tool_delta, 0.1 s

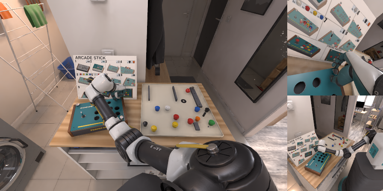R -160 536 548, 0 100 0, 40 0 92, 26, tips 14 25 124, 23 66 125, 6 67 125, -10 40 65, -22 39 59. Base. Head -38 42. Camera 611, 1 69 73, 100 -2 0

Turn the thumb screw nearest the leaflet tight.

R499500500500500476501t500501500i500502500m500500500r500500500l501500499 B500500500 E500500
